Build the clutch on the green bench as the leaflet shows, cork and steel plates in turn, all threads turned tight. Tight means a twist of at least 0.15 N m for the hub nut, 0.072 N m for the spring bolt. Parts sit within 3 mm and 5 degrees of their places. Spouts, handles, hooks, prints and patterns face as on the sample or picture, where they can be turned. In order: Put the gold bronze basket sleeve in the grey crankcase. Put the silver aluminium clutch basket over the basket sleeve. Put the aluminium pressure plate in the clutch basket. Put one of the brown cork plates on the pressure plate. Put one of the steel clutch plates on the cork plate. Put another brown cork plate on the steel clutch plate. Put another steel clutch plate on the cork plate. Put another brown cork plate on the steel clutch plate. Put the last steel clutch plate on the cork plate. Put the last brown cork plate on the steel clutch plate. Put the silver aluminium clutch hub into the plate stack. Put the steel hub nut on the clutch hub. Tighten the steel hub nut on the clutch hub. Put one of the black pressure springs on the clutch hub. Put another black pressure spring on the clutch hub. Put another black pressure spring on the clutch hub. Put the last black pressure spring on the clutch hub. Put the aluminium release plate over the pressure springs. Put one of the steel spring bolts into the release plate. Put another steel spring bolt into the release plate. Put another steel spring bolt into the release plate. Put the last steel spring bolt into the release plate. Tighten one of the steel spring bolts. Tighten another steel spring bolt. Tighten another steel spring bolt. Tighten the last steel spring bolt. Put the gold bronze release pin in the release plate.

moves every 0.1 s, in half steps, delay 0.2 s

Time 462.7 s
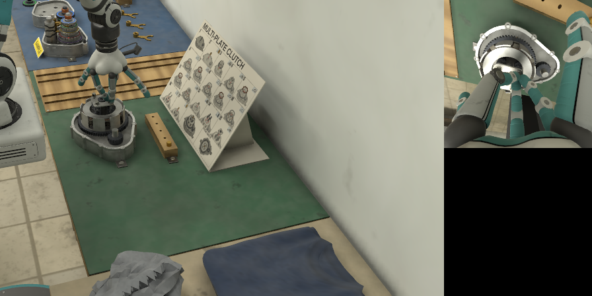C536 R430730623500600500471500404000t500492645i601467638m507505649r494503649l398467638e396587569

hold
hold
R500498500
R500490500501496501500
R500490500501472501500t500502499
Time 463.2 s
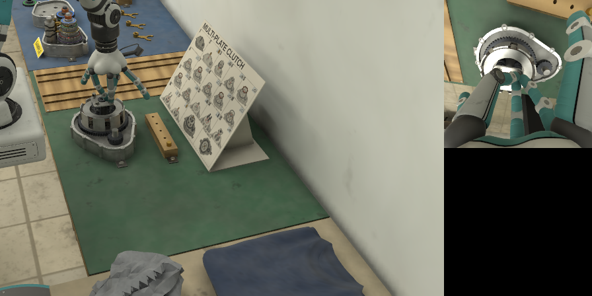C536 R430730623501600500466500406000t500492645i601467638m507505649r494503649l398467638e396587569

R500494497500442500500
R499498496500416500500
R500498497500400500500
R500498497501394499500
R500498497501394499500
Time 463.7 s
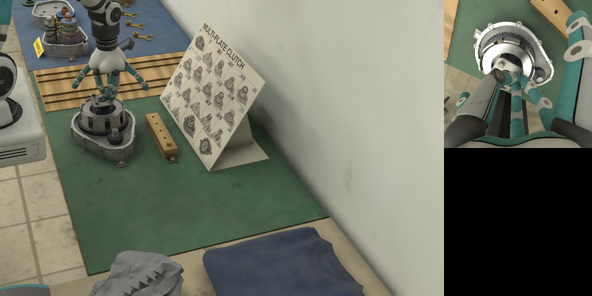C536 R430728623500600500513500401000t500492645i601467638m506506649r493503649l398467638e396587568

R499498496500392500500
R500498497500392500500
R499500499500392500500
R499500499500392500500
R500498497500392500500t500502500
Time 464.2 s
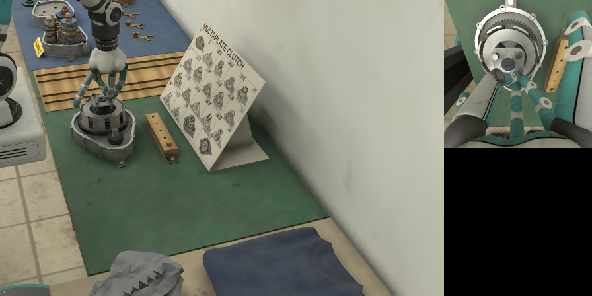C536 R430728623500600501590500457000t500492645i601467638m506506649r493503649l398467638e396587567

R500498497501394499500
R500498497501394499500
R499498499499392499500t500502499
R499498499499392499500r504497498
R499500499500392500500
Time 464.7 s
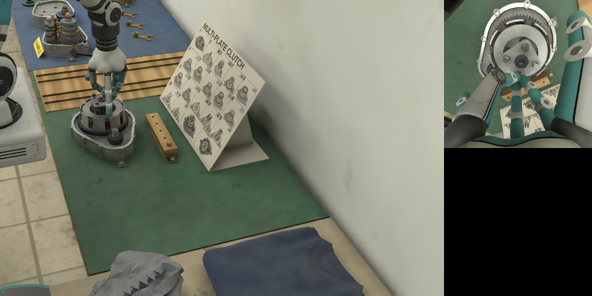C536 R430728623500600501585500552000t500493646i601467638m506506649r493503649l398467638e396587567

R500500497500392500500
R500498497500392500500
R500498497500392500500
R499498499500392500500
R499498499500392500500
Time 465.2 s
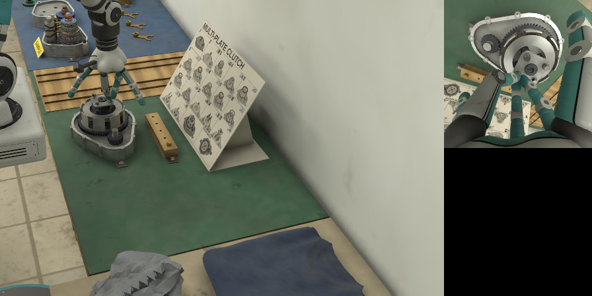C536 R430728623500600500512500599000t500493645i601467638m506506649r493504649l398467638e396587568

R499498496501392499500
R499498496501394499500
R500498497500394500500
R499500499499392499500
R499500499500392497500
